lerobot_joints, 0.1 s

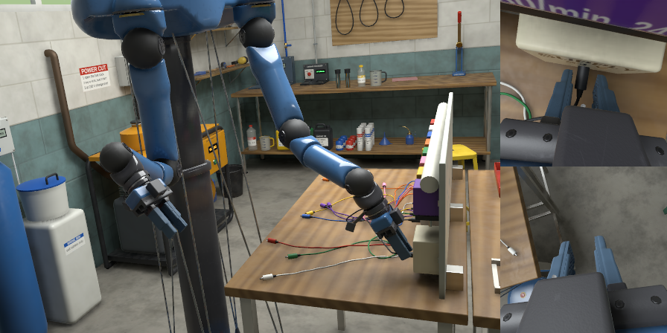R joints 52 -9 129 40 -99 -56, 392 -388 252, 65 20 -73, 30 -95 0, 28. L joints -15 26 55 -23 -59 48, 664 137 65, 46 22 -86, 43 -90 0, 28. Torso joints 841. Base. Camera 1335 -954 681, -73 63 -27, 67 74 -10
{"right_j1.pos": 52.4, "right_j2.pos": -9.1, "right_j3.pos": 128.7, "right_j4.pos": 40.3, "right_j5.pos": -98.9, "right_j6.pos": -55.7, "right_grip.pos": 30, "left_j1.pos": -14.8, "left_j2.pos": 25.5, "left_j3.pos": 55.4, "left_j4.pos": -22.7, "left_j5.pos": -58.6, "left_j6.pos": 48.5, "left_grip.pos": 30, "t1.pos": 841.2, "forward.pos": 0.0, "left.pos": 0.0, "turn_left.pos": 0.0}

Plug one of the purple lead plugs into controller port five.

{"right_j1.pos": 52.4, "right_j2.pos": -9.1, "right_j3.pos": 128.7, "right_j4.pos": 40.3, "right_j5.pos": -98.9, "right_j6.pos": -55.7, "right_grip.pos": 30, "left_j1.pos": -14.8, "left_j2.pos": 25.1, "left_j3.pos": 56.3, "left_j4.pos": -22.6, "left_j5.pos": -59.0, "left_j6.pos": 48.2, "left_grip.pos": 36, "t1.pos": 841.2, "forward.pos": 0.1, "left.pos": 0.2, "turn_left.pos": 0.0}
